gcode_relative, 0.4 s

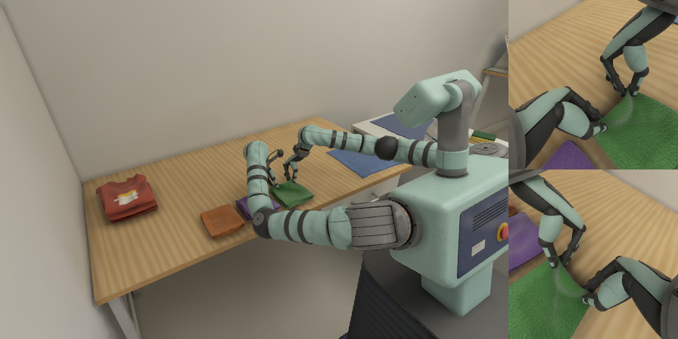R 613 105 813, -48 27 -84, 87 24 -42, 3, tips 10 26 104, 18 39 104, 7 43 105. L 613 178 813, -48 -27 -83, -87 24 42, 3, tips 15 -26 105, 19 -41 105, 3 -42 103. Base. Camera -200 691 1523, 74 -38 -55, -48 -88 -4

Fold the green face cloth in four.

T1 G91 G1 X1.8 Y-0.6 Z1.1 A0.0 B0.0 C0.0 S0.0
T1 M100 (thumb) -4.2 -30.8 17.0
T1 M100 (index) 3.9 31.8 14.6
T1 M100 (middle) -0.7 21.4 6.7
T2 G91 G1 X1.2 Y0.7 Z1.6 A0.0 B0.0 C0.0 S0.0
T2 M100 (thumb) -4.6 32.5 16.7
T2 M100 (index) 4.0 -32.8 14.8
T2 M100 (middle) -0.4 -20.3 6.0
